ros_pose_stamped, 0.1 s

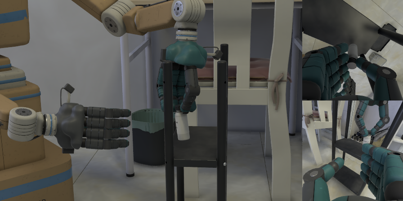R 625 185 424, 26 95 -17, 96 -23 18, 46, tips 0 -37 180, 43 34 184, 14 34 184, -14 34 184, -43 34 184. L 728 343 484, 7 -16 -98, 96 -25 11, 17, tips 0 21 178, 43 -21 183, 14 -21 183, -14 -21 183, -43 -21 183. Camera 1800 -537 862, -78 57 -25, 59 81 -3
right_pose: {position: {x: 0.6250, y: 0.1852, z: 0.4244}, orientation: {x: -0.563, y: -0.518, z: -0.544, w: 0.343}}
right_gripper: {position: 0.0458}
right_thumb: {thumb_x: 0.0000, thumb_y: -0.0372, thumb_z: 0.1805}
right_index: {index_x: 0.0427, index_y: 0.0344, index_z: 0.1838}
right_middle: {middle_x: 0.0142, middle_y: 0.0344, middle_z: 0.1838}
right_ring: {ring_x: -0.0142, ring_y: 0.0344, ring_z: 0.1838}
right_little: {little_x: -0.0427, little_y: 0.0344, little_z: 0.1838}
left_pose: {position: {x: 0.7285, y: 0.3433, z: 0.4842}, orientation: {x: 0.790, y: 0.607, z: -0.022, w: 0.085}}
left_gripper: {position: 0.0169}
left_thumb: {thumb_x: 0.0000, thumb_y: 0.0215, thumb_z: 0.1782}
left_index: {index_x: 0.0427, index_y: -0.0212, index_z: 0.1832}
left_middle: {middle_x: 0.0142, middle_y: -0.0211, middle_z: 0.1832}
left_ring: {ring_x: -0.0142, ring_y: -0.0213, ring_z: 0.1832}
left_little: {little_x: -0.0427, little_y: -0.0211, little_z: 0.1832}

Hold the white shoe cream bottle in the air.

right_pose: {position: {x: 0.6249, y: 0.1854, z: 0.4242}, orientation: {x: -0.563, y: -0.519, z: -0.545, w: 0.343}}
right_gripper: {position: 0.0455}
right_thumb: {thumb_x: 0.0000, thumb_y: -0.0371, thumb_z: 0.1806}
right_index: {index_x: 0.0427, index_y: 0.0343, index_z: 0.1840}
right_middle: {middle_x: 0.0142, middle_y: 0.0343, middle_z: 0.1840}
right_ring: {ring_x: -0.0142, ring_y: 0.0343, ring_z: 0.1840}
right_little: {little_x: -0.0427, little_y: 0.0343, little_z: 0.1840}
left_pose: {position: {x: 0.6915, y: 0.3309, z: 0.4876}, orientation: {x: 0.821, y: 0.561, z: -0.014, w: 0.104}}
left_gripper: {position: 0.0019}
left_thumb: {thumb_x: 0.0000, thumb_y: -0.0006, thumb_z: 0.1684}
left_index: {index_x: 0.0427, index_y: -0.0092, index_z: 0.1791}
left_middle: {middle_x: 0.0142, middle_y: -0.0092, middle_z: 0.1791}
left_ring: {ring_x: -0.0142, ring_y: -0.0083, ring_z: 0.1791}
left_little: {little_x: -0.0427, little_y: -0.0092, little_z: 0.1791}
